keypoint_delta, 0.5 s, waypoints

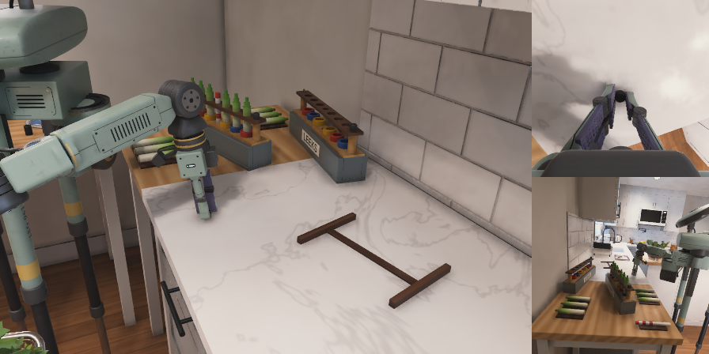R -128 489 848, 14 99 0, 0 0 -100, 16. Base. Camera 512, 0 44 90, 100 -1 0

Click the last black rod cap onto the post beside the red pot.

R562381607524493507538493523 B500500500
